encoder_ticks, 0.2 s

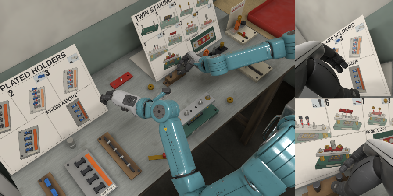R joints 57 11 -81 71 3 -64 136, 611 -28 47, 42 44 -79, 72 -70 0, 13, tips 15 27 124, 16 66 126, 6 43 75. L joints 16 24 -13 113 -20 -65 59, 563 331 171, 54 10 -84, -70 -51 -50, 49, tips 15 -15 124, 21 -79 125, 4 -79 125. Torso joints 351. Base. Camera 29 614 1006, 46 -37 -81, -64 -77 -2
2697,2176,1121,2854,2077,1321,3593,13,15,27,124,16,66,126,6,43,75,2227,2325,1905,3332,1826,1306,2724,49,15,-15,124,21,-79,125,4,-79,125,351,0,0,2048

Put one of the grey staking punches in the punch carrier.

2696,2175,1121,2851,2075,1323,3593,7,15,31,124,16,61,125,6,43,75,2227,2325,1905,3332,1826,1306,2724,50,15,-14,124,21,-80,126,5,-79,125,351,0,0,2048
